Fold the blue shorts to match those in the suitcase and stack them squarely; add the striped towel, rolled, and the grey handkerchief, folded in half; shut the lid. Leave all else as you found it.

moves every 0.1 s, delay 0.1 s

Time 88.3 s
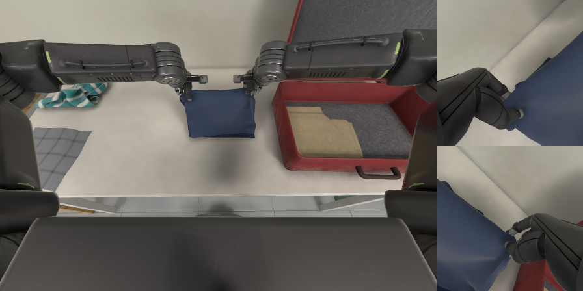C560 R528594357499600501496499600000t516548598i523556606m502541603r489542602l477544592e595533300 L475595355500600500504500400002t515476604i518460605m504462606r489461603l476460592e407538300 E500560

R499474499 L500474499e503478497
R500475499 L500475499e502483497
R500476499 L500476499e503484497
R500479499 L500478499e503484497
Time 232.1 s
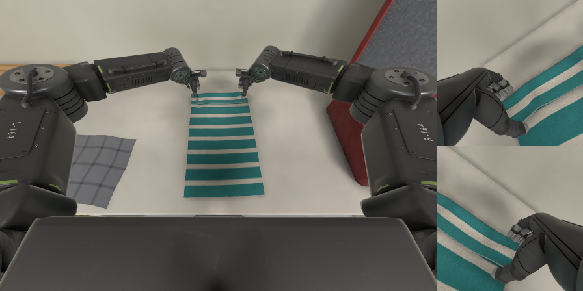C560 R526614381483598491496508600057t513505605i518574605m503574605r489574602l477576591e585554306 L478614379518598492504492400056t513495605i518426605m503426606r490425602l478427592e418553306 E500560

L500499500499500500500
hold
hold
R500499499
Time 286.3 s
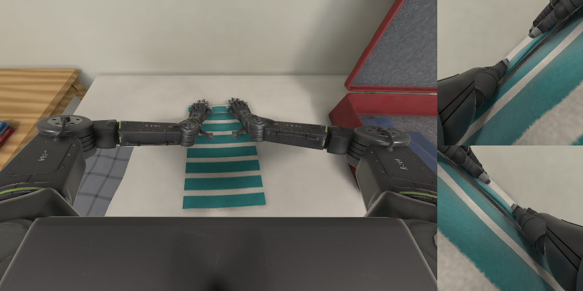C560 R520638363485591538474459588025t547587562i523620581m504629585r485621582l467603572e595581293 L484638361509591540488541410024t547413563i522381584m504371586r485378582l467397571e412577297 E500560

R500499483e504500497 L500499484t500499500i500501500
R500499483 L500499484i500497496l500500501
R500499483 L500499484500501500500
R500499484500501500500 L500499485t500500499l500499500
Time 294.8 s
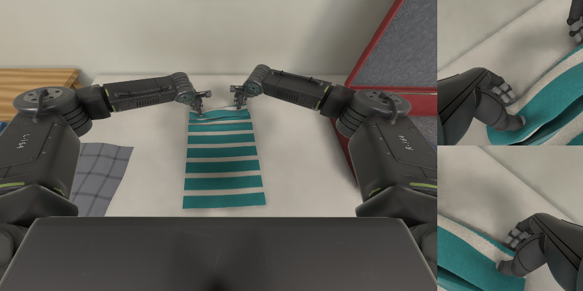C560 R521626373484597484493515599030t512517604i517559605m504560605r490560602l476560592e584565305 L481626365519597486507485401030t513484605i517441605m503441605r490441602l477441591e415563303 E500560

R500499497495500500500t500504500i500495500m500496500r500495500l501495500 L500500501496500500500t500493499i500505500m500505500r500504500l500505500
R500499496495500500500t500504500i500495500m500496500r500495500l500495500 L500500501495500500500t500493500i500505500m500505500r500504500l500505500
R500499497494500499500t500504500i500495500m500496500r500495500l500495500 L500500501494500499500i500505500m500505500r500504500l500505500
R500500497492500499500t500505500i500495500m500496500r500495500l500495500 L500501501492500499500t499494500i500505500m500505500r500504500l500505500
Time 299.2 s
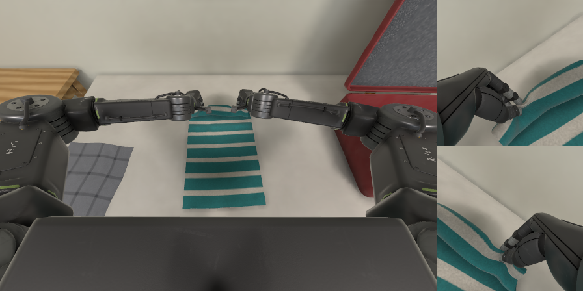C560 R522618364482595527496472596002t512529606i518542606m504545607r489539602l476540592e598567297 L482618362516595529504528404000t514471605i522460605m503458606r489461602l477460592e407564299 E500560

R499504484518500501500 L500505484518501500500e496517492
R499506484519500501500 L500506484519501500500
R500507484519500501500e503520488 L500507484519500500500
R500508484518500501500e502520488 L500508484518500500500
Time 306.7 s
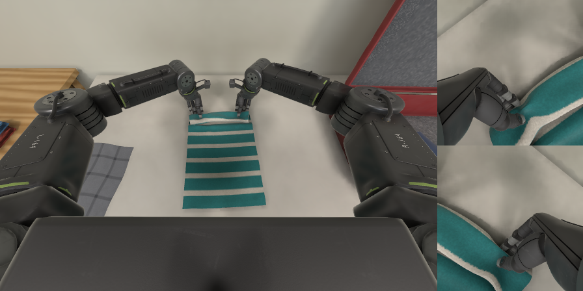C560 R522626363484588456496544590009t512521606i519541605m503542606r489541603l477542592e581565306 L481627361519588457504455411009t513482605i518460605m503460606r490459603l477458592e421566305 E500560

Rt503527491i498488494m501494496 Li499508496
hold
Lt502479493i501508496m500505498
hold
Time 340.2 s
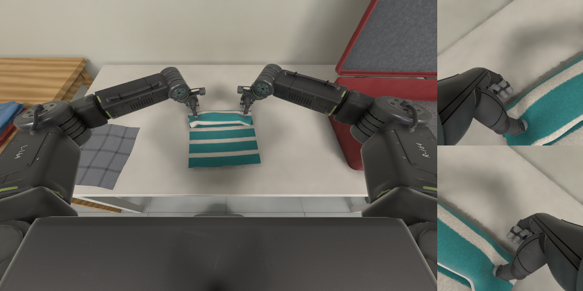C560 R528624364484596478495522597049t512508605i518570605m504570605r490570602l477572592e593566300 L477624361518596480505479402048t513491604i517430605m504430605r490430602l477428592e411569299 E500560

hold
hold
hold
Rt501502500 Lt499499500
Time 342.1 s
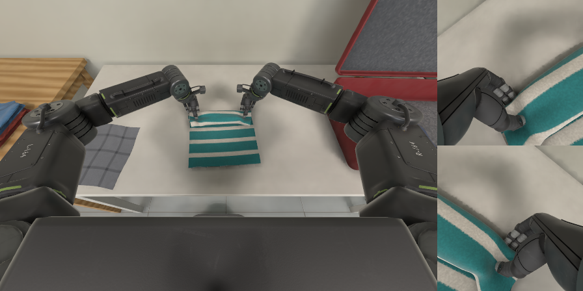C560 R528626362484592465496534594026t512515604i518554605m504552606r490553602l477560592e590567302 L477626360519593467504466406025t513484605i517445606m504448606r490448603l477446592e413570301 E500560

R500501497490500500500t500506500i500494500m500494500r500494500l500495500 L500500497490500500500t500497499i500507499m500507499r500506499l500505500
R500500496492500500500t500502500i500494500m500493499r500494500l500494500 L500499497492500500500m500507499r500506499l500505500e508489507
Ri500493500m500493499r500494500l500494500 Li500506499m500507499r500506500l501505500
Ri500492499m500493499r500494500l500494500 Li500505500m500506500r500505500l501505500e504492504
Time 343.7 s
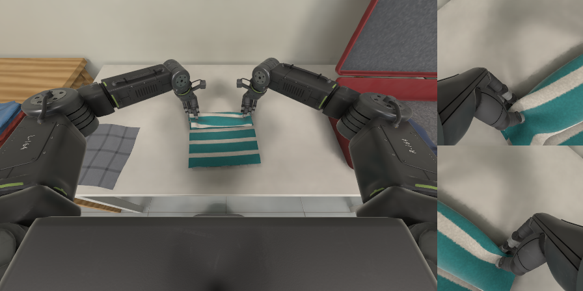C560 R528625361484587453496547588007t514519605i520536603m505540606r489539602l477540592e586567304 L477625358519587455504453412008t513482605i520461605m502461606r489461602l477460592e417564304 E500560

R500498506501500500500 L500499506501500500500i496509496
R499497510502499499500 L500498511502500499500t501475493i497510495
R499496514 L499496515i500511495
R499495516503499500500 L499495516503500500500t502475493
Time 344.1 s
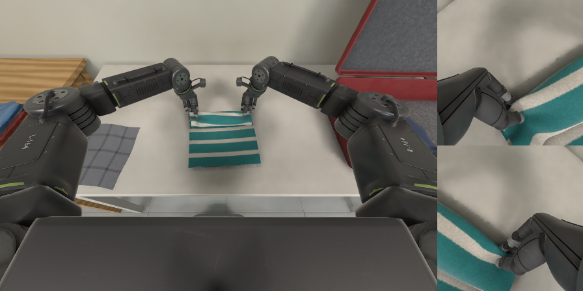C560 R528625363485587454496546589007t514519605i520536603m505540606r489539602l477540592e585567305 L477625361519587455504454411008t513481605i515460605m502461606r489461602l477460592e418564304 E500560

R499494518503500500500 L499494517503500500500
R500493519505500500500 L499494518505499500500
R499493519506500500500e489494506 L499493519506499500500
R499492519508500500500 L499493519507500500500
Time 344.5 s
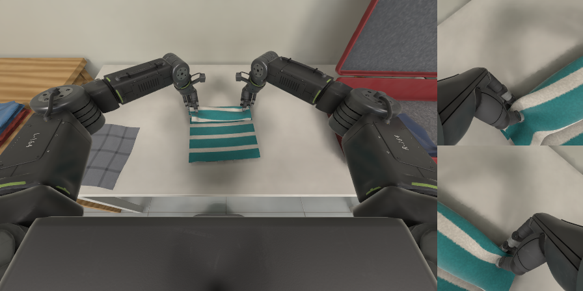C560 R527623369485589457496543590006t514520605i520536603m505540607r489539602l477540592e581566306 L477623366520589458504457410007t513480605i517460605m502461606r489461602l477460592e420564305 E500560

R499492518508500500500 L499492518508500500500
R500491512510500500500 L500491512510500500500e500493502
R500490506512500501500 L500490506512500501500e492494497
R500489499515500501500 L499489499515500501500e485494495
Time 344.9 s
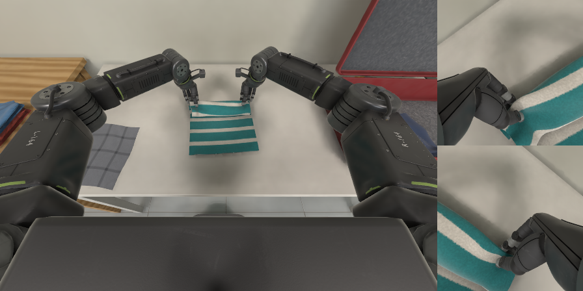C560 R527621374485592465496535594006t514520605i520536603m505540607r489539602l477540592e580564307 L477621372519592467504465406006t513479605i517460605m502461606r489461602l477460592e421563306 E500560

R500488494517500501500 L500488494517500501500
R500488490518500501500 L500488490519500501500
R501488487519500501500 L501488488519500501500
R501490485519500501500 L501490485519500500500
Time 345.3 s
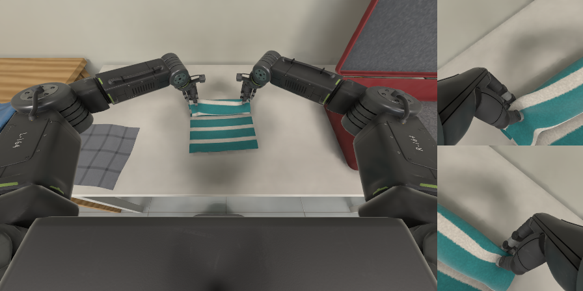C560 R527618374484597483496517598006t514520605i520537604m505541607r489539602l477540592e587563304 L477618371518597485505484401006t513479605i517459605m502461606r489461602l477460592e415561304 E500560

R500491483520499501500 L501491484519500500500
R500493481520499501500 L501493481519500500500
R500494479520499502500 L501494479519500500500
R501495477519500502500 L501495477519500501500
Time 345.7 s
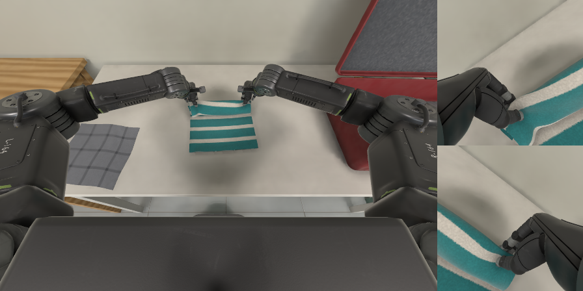C560 R527615370484599504495495600006t514521605i520537604m505541607r489539602l477540592e595564299 L477615367517598506505505400006t513478605i517459605m502461606r489461602l477460592e408562300 E500560

R501496476519500501500 L501496476520500501500e486510488
R501498477518500501500 L501498476519500500500
R501500477518499501500 L501500477518500500500
R500503477517499501500e512515483 L501502478517500500500
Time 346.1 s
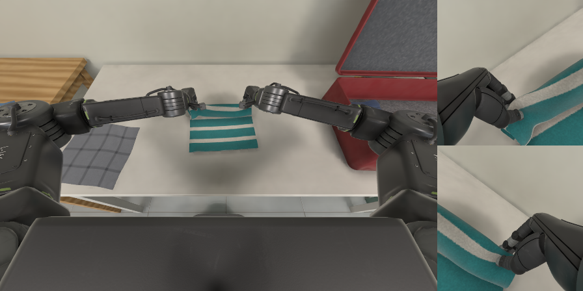C560 R528614363482595525495474596006t514521605i521537604m505541607r489539602l477540592e602568293 L477614361516595527505526404005t514477605i517458605m502460607r489461602l477460592e403565296 E500560

R500504477517499501500e510516483 L501505478517500501500
R501506478517500501500e508517483 L501506478517500501500
R501507479517500501500 L501507478517500500500
R501509480517500501500 L501509480517500500500
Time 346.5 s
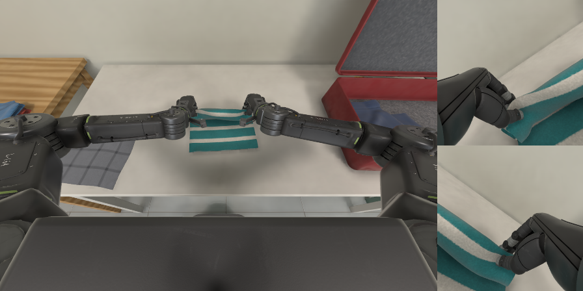C560 R528615357481589542495456590006t514522605i521537604m505541607r489539602l477540592e606574287 L478615355515589544504544410005t514477605i517458605m502460607r489461602l477460592e401570292 E500560

R500511481517500501500 L501510482517500500500
R500512484516500501500 L501511484516500500500
R501512487515500501500 L501512486515500501500
R501511490512500500500 L501511489512500501500e502521489
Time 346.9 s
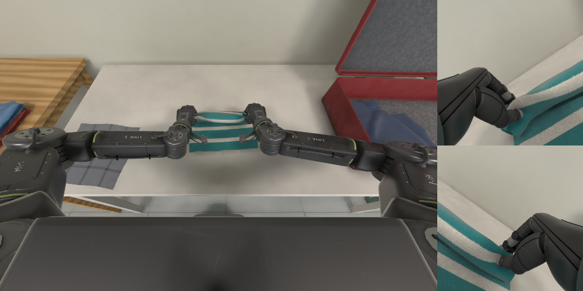C560 R528618352480579557496441581005t514522605i521537604m505542607r489539602l477540592e607580282 L478618350515579559504559420005t514476605i517458605m502460607r489461602l477460592e401577289 E500560

R500509492509500500500 L501509492509500500500e502520489
R500507495 L500506495
L500503497503500500500
hold
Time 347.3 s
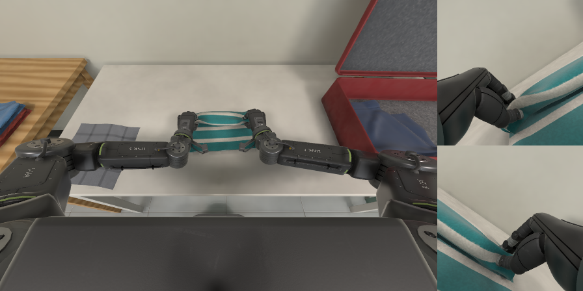C560 R528620350480573565496433574006t514522605i521537604m505542607r489539602l477540592e607585279 L478621348514573566504566425005t514476605i517458605m501460607r489461602l477460592e401583286 E500560

hold
hold
hold
R499497499498500500500t500520494i496495498m499494496r500502501l499502501 L500497499498500500500t500483495i500510496m502504497r499498500l499497501
R498493498495500500500t499507498i498508502m498509500r499514502l497512503 L500493498495500500500t499496498i502495500m501492499r499490501l497488502e497499498
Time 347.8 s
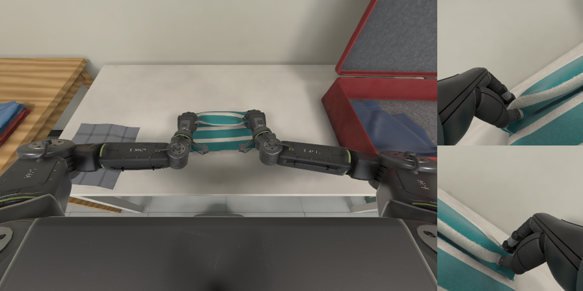C560 R528621350480573565496433574006t514522605i520537604m505542607r489540602l477540592e607585279 L478621348514573567504567426005t514476605i517458605m501459607r489461602l477460592e401584285 E500560

R498488497490500500500t498491500i499524503m499523500r498526501l498526502 L500487497490500500500t499511500i501478501m501476500r498473501l498474501e495496498
R498484496486500499500t499486500i500528502m500528500r500526499l501526499 L500483496485500499500t498516500i500476500m500475499r499471500l500474500e494492500
R499483497482500499500t499483499i499525498m501519497r501516498l502517498 L500482497482500499500t498517500i499479498m501482498r501481499e495485505
R499483499480500499500t500492499m500508497r502508498 L500483499480500499500t499508500i500489499m501490499r502491498l502491498
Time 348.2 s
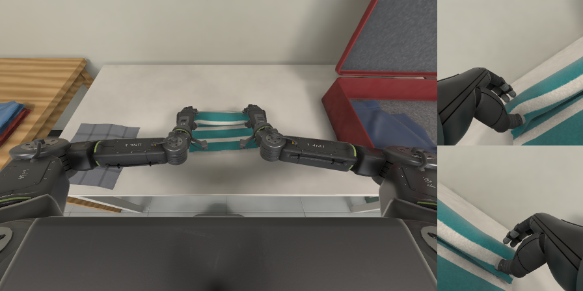C560 R528617349480580557496442581040t513513605i519562607m503567608r488566603l475566593e608582280 L478618347514580558504558419039t513487605i518436606m502436606r488434603l475433594e400583285 E500560

R499485504478500499500t500497500i499506499l501505499 L500485504479500499500l502496498
R499487509478500499500i500501500 L500486509478501499500i500499500m500498500e500473515
R500488514478500499500r500501500e494473521 L500488514478501499500e503472517
R500490517478500499500t500501500 L500490517478500499500l500499500
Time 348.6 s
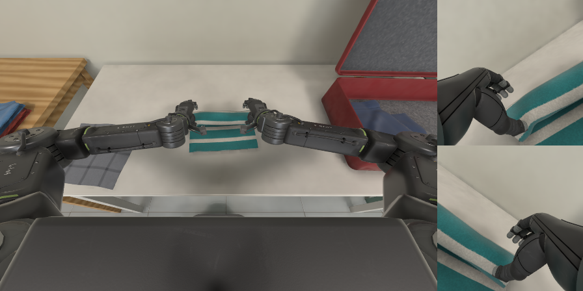C560 R528614350481591536496462593052t513507605i518571605m503571605r490571602l476572592e608575285 L478614348516591538505537407051t512492605i518429605m503429606r489429602l477428591e399576288 E500560

R500492518478500499500 L500492518478500499500
R499494518478499499500 L500494518478500499500
R499496518478500499500 L500497517478500499500
R499498517478500499500 L500498517479500499500
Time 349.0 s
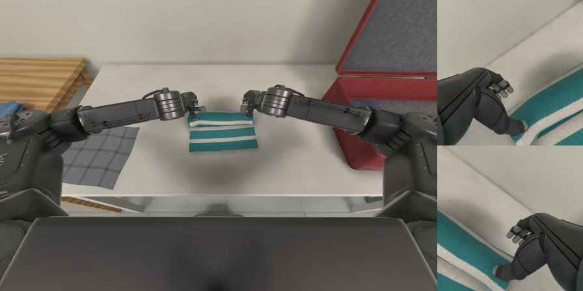C560 R528612356483598513495486599051t513508604i518571605m503571605r490571602l476573592e605568291 L478612353516598514505514401050t512492605i518429605m503429605r489428602l477427592e401569293 E500560

R500499516480500500500 L500499516480500499500
R499500514482500500500 L501500515482500499500
R500501512486500500500 L501500512486500499500
R500501509489500500500 L501500509489500499500
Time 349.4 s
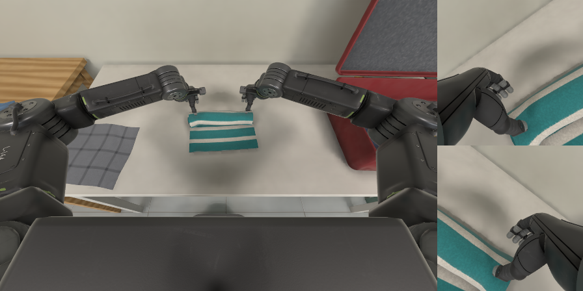C560 R528612360483598491495508600051t513508604i518571605m503571605r490571602l476573592e600564296 L478612358518598493505492400050t512492605i518429605m503429605r489428602l477427592e406566297 E500560

hold
hold
hold
hold
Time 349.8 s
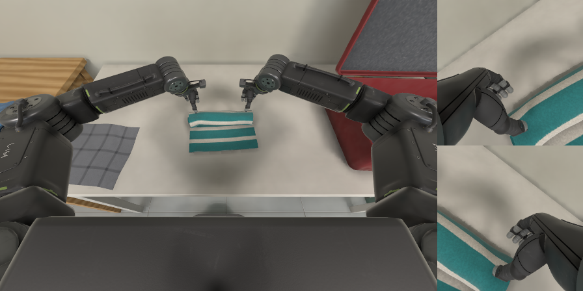C560 R528612362483597484495516599051t513508604i518571605m503571605r490571602l476573592e597563299 L478612359518597485505484401050t512492605i518429605m503429605r489428602l477427592e408565299 E500560

hold
R500502500 L499503500
R500504501499500499500 L498505501499500500500
R501508502498500499500 L497509501498500500500e502500501
R501510502497500500500 L497511501497500500500
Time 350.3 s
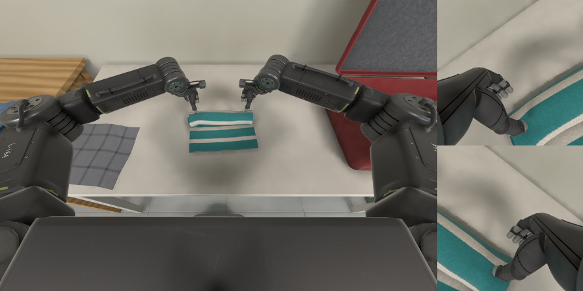C560 R528613362483597483495516599051t513508604i518571605m503571605r490571602l476573592e596563299 L478613360518597485505483401050t512492605i518429605m503429605r489428602l477427592e408565299 E500560

R501512502497499500500 L497513501497500500500
R501513502497499500500 L498513501497499500500
R500513502497499500500 L498513501497499500500
R500513501497500499500 L499513501
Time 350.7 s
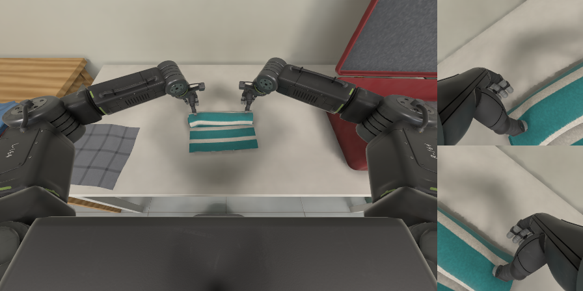C560 R528618363484597479495520598051t513508604i518571605m503571605r490571602l476573592e595565300 L477618360518596481505480402050t512492605i518429605m503429605r489428602l477427592e409566299 E500560

R500513500 L499514500498500500500
R500513500e495504502 L500514499
R500513499500500500500e497503501 L500513499
R500512499 L500511499
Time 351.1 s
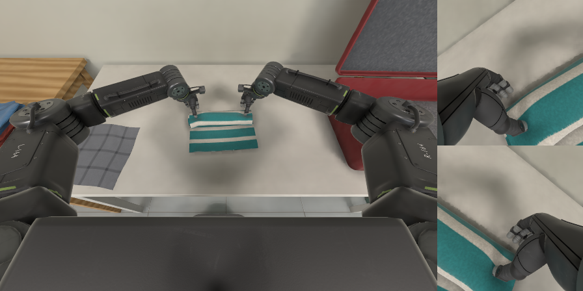C560 R528622363485596477495522597051t513508604i518571605m503571605r490571602l476573592e593566300 L477622360519596479505478403050t512492605i518429605m503429605r489428602l477427592e410568299 E500560

R500509499 L500509499
R500507499 L500507499t500499500
hold
R500504499t498502500
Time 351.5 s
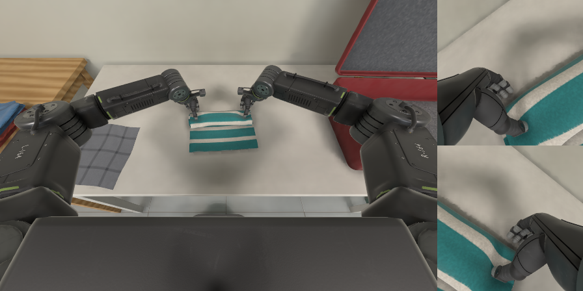C560 R528624364484596477495522597052t514506604i518571605m503571605r490571602l476573592e593567301 L477625361519596479505478403051t513493605i518429605m503429605r489428602l477427592e411569300 E500560

Lt500498500
hold
Rt497503500 L500502499
Rt497504500 Lt499497500
R501502500t498505500i500497500m500498500r500497500l500498500 Lt499496500i500503500m500503500r500503500l500503500
R501503499500500500500t499506500i500495500m500495500r500495500l500496500 L500503499t500494500i500505500m500505500r500505500l500506500
R502504499499500500500i500495500r500495500l500496500 L500504498499500500500i500505500m500505500r500505500
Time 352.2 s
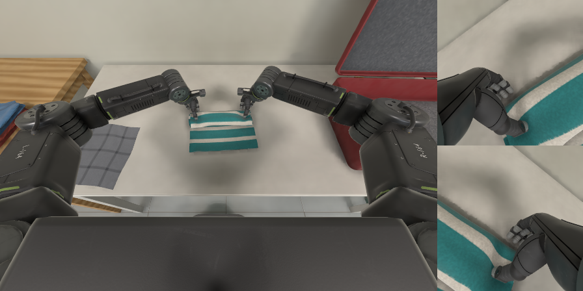C560 R528625364484596477495523597052t514506604i518570605m503570605r490571602l477572592e593567301 L477625361519596479505477403051t513493604i517430605m503430605r489429602l477428592e411569300 E500560

R502504498498500500500i500495500m500495500r500495500l500496500 L501504498498500500500i500505500m500505500r500505500l500505500
R501503498497500500500i500495500m500495500r500495500l500496500 L501503498496500500500i500505500m500505500r500505500l500506500
R501503498496500500500t498506500i500495500m500495500r500495500l500496500 L501503498496500500500t499494500i500505500m500505500r500505500l500506500
R501502498495500500500t498501500i500495500m500496500r500495500l500496500 L501502497495500500500i500505500m500505500r500505500l500505500
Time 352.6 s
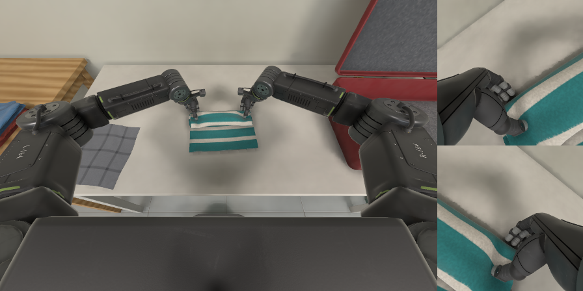C560 R528625363484595475495525597044t514507604i518564605m503564605r490564602l476566592e592567301 L477625361519595477505475403042t513492604i517437605m503437605r489436602l477436592e411570300 E500560

R501502497495500500500i500494500m500496500r500496500l500496500 L501502497495500500500i500505500m500505500r500505500l500505500
R501502497494500499500i500494500m500496500r500496500l500496500 L500502497494500500500t500494500i500505500m500505500r500504500l500505500
R501502497493499499500i500494500m500496500r500496500l501495500 L500502497493500500500i500505500m500505500r500504500l500505500
R501502497492499499500i500494500m500496500r500496500l501495500 L500502497492500500500t500494500i500505500m500506500r500504500l500505500
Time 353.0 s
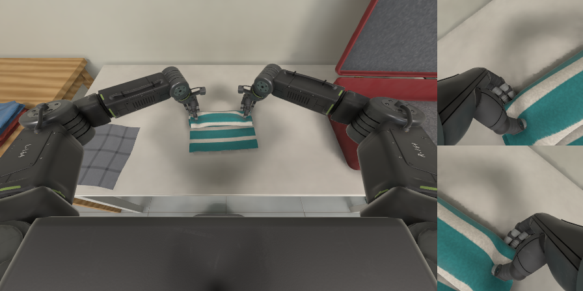C560 R528626363484594469495531595037t515508604i518557606m503559605r490558602l476561592e591567301 L477626360519594471505469405033t513489604i517443605m503443605r489442602l476442592e413569301 E500560

R500501497490500500500i500494500m500496500r500496500l500495500 L500502497490499500500t500494500i500505500m500506500r500504500l501505500
R500501497489500499500i500494499m500496500r500496500l500495500 L501502497489500500500t500494500i500505500m500506499r500504500l501505500e510494507
R500501497491500499500i500493499m500496500r500496500l500495500 L501501497490500499500t500498500i500506500m500507499r500504500l500505500
R500500497493500499500i500494500m500496500r500496500l500494500 L500501497493500500500i500506500m500507499r500505500l500505500e507491506
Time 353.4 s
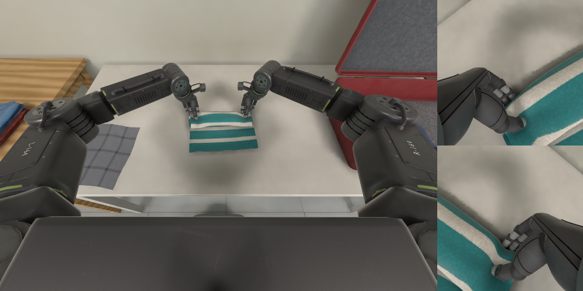C560 R528626362485590459495541591032t514508604i518550606m503554605r490553602l477555592e588567303 L477626359519590461505459409026t513487605i517448606m503448606r489447602l477449592e415569302 E500560

R501499497i500495500m500496500r500496500l500494500 L500500496496500500500i500507500m500506500r500505500l500505500
Ri500494499m500495500r500496500l500494500 L500499496498500500500i500507499m501507499r500505500l500505500
Ri500494499m500495500r500495500l500494500 Li500508498m501507499r500505500l500505500
R500499498m500495500r500495500l500494500 Li500507498m500507499r500505500l500505500
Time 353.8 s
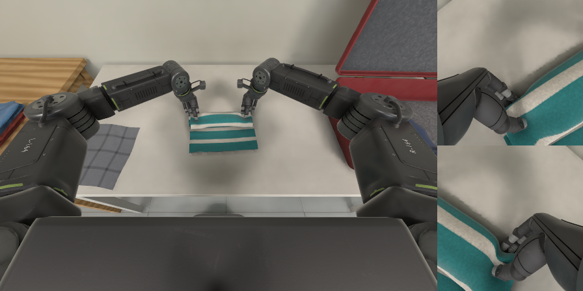C560 R529626361485587453495546588026t514508604i518543605m503548605r490548602l477547592e586567304 L477626358520587456505454411022t513489605i518455606m503454606r489453602l477455592e416566303 E500560

Ri499496499m500495500r500495500l500494499 Lm500506500r500505500
Rm500495500r500495500 Lt500486499m500502499r500506500
Rm500495500r500495500 Lt501478496i499507497m500503497
Rt499511499m500499499 Lt501473494i499510495m501505496
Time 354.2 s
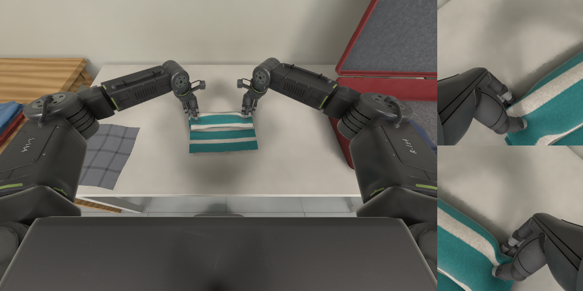C560 R528625361485587453495547588021t513507604i518539604m503542605r490542602l476540591e586567304 L477625358520587455505453412016t513489605i518460605m503460606r489459602l476460592e416566303 E500560

Rt500519499i499495498m500498499 Lt501474494i498510495m501507497
Rt501525496i499491496m501496498
Rt501523495i499491495m501495497 Lt501475494m500507498
Rt501522495m501493498 Lt501474493i495508496
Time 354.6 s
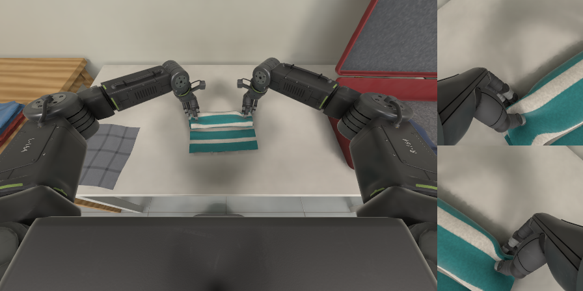C560 R529625361485587453495547588011t514516604i517538604m503540605r490539602l476540591e586567304 L477625358520587455505453412010t514484605i521462604m504461605r489461603l477460592e416566303 E500560

R500501499 Lm500506497
R500500501i498491496m500494497 L500501501t501473493
R500500503t500521495m500494497 L500500504
R499499508501500501500t500522495 L500499508501500500500
